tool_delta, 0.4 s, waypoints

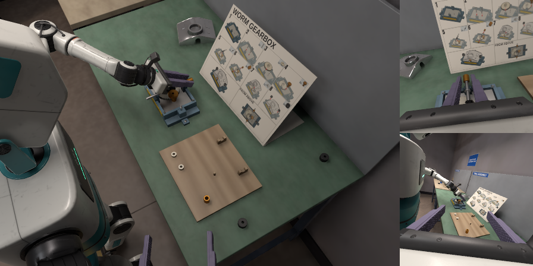R -59 702 172, 0 12 99, 99 -14 2, 128. L -62 872 798, 72 57 39, 48 0 -88, 29. Base. Camera 936, -2 84 54, 100 2 0

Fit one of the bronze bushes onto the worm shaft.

R500500500 L510500515
